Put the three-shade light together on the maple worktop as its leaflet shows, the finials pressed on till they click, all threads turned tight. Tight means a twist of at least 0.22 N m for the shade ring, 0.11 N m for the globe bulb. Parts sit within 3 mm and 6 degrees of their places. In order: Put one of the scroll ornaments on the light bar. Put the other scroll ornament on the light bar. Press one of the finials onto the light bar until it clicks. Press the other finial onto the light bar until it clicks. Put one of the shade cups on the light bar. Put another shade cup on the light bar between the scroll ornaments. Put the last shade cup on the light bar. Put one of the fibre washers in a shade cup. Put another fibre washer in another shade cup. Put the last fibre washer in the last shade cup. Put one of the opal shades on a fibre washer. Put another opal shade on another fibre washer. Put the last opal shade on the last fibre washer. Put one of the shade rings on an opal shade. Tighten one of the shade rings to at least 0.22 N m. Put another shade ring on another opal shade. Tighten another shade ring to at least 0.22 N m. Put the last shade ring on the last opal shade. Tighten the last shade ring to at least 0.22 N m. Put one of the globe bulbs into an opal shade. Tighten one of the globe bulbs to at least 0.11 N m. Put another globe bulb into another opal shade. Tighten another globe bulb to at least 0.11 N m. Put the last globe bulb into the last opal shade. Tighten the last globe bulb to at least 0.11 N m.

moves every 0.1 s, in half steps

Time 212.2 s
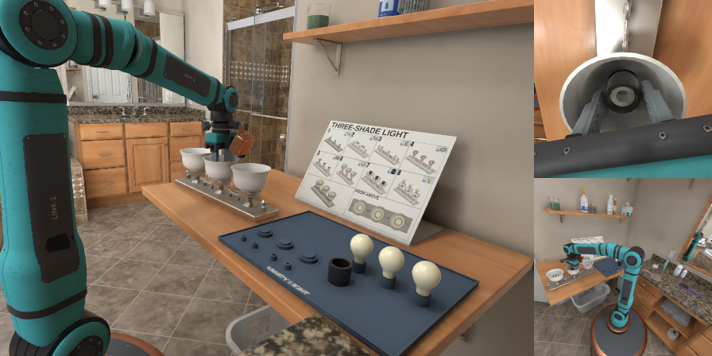C515 R464567509500600499541501591050

R497498499502362499500
R497496497502362500500
R498496496502362500500
R498498498500362500500
R499498497500362500500
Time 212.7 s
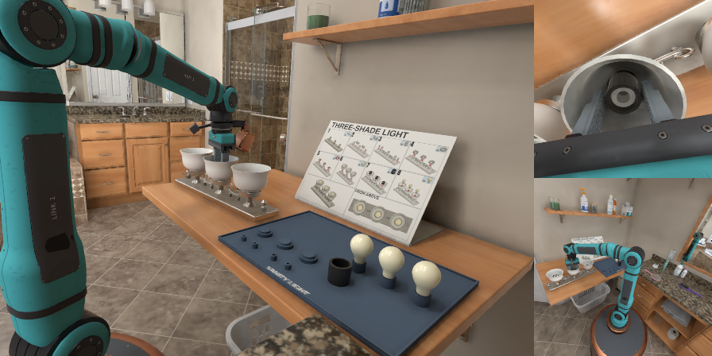C515 R464567509500600500442500581050

R500498497500362500500
R500496497500362500500
R499496498500362500500
R499498498500362500500
R498498498500362502500
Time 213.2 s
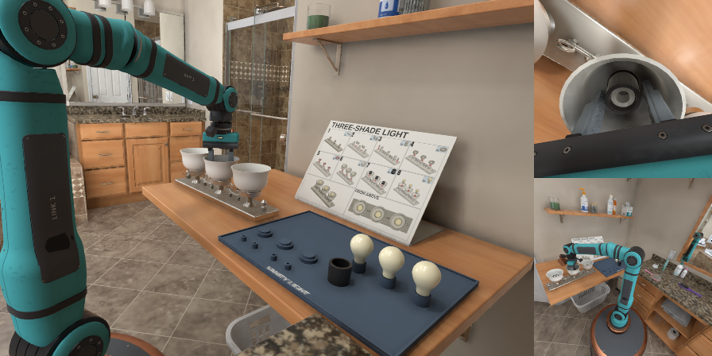C515 R464567509501600500400501490050

R498498498500360502500
R499496497500360500500
R499498497500362500500
R500498497500362500500
R499498498500362500500
